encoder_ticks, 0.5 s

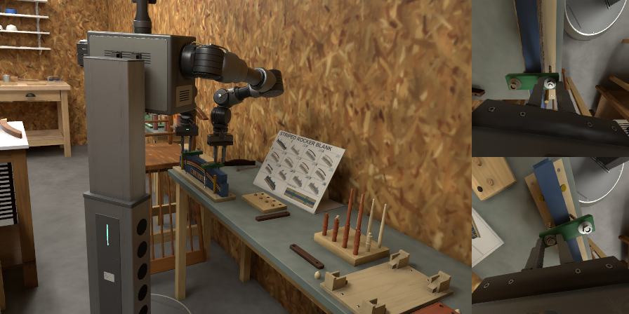R joints 78 23 -111 112 -70 -20 134, 407 -162 149, 0 0 -100, -68 73 0, 25. L joints 90 0 -130 87 -51 2 -144, 493 61 149, 0 1 -100, -62 79 1, 24. Torso joints 896. Base. Camera -1223 -903 667, 89 36 -27, 39 -92 5
2934,2309,789,3319,1251,1824,3575,25,3072,2049,574,3041,1470,2067,411,24,896,0,0,2048

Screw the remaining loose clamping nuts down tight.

2988,2298,754,3355,1270,1853,3500,25,3086,2062,608,3056,1435,2072,526,25,894,0,0,2048
